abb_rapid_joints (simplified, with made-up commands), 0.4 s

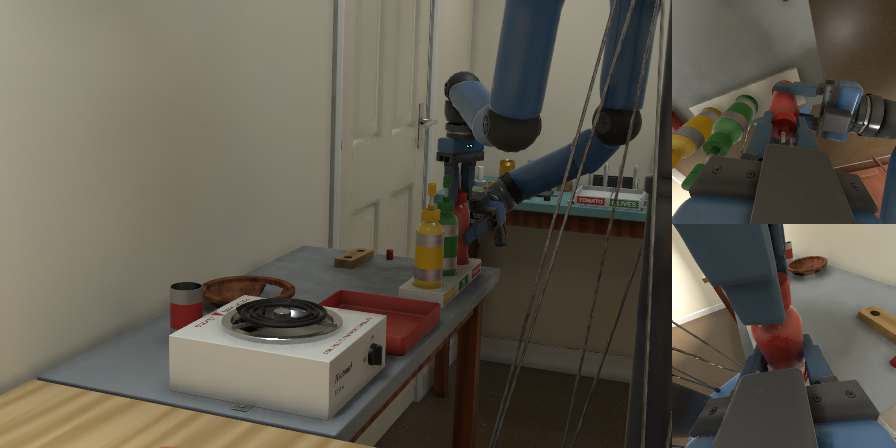R joints 15 -3 66 68 -88 -118, 375 -81 90, 10 93 -35, 99 -11 0, 50. L joints -45 10 94 0 -104 29, 376 -82 177, 0 -1 -100, -27 -96 1, 34. Torso joints 845. Base. Camera -582 1660 521, 58 -79 -21, -80 -60 2
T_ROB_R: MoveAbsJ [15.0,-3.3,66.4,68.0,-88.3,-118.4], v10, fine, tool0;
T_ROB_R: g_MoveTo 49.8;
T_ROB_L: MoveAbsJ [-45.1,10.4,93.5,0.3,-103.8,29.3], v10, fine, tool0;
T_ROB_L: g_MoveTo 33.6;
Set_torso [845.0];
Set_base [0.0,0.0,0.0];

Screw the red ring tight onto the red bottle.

T_ROB_R: MoveAbsJ [14.9,-3.3,66.3,68.0,-88.3,-118.2], v10, fine, tool0;
T_ROB_R: g_MoveTo 40.2;
T_ROB_L: MoveAbsJ [-45.2,10.3,93.5,0.2,-103.8,-20.6], v10, fine, tool0;
T_ROB_L: g_MoveTo 23.8;
